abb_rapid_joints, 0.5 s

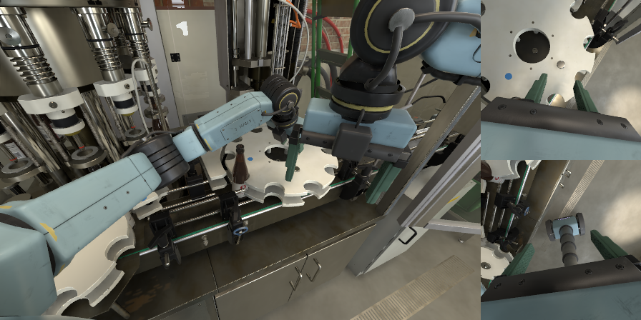R joints 109 17 -86 104 -70 94 -92, 356 -9 1281, 0 0 -100, 0 -100 0, 110. L joints 69 16 -54 74 -131 84 -160, 632 84 1163, 46 -18 -87, -40 -92 -2, 52. Torso joints 451. Camera 101 34 1496, 73 31 -61, 39 -92 0
T_ROB_R: MoveAbsJ [109.4,16.9,-86.4,103.5,-69.7,94.4,-92.0], vmax, fine, tool0;
T_ROB_R: g_MoveTo 110.0;
T_ROB_L: MoveAbsJ [68.7,16.2,-53.5,74.2,-131.3,83.8,-159.7], vmax, fine, tool0;
T_ROB_L: g_MoveTo 51.9;
Set_torso [450.8];

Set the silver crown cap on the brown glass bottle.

T_ROB_R: MoveAbsJ [109.3,16.9,-86.5,103.6,-69.8,94.3,-91.9], vmax, fine, tool0;
T_ROB_L: MoveAbsJ [69.7,5.9,-59.3,48.4,-131.0,67.0,-167.5], vmax, fine, tool0;
Set_torso [451.7];
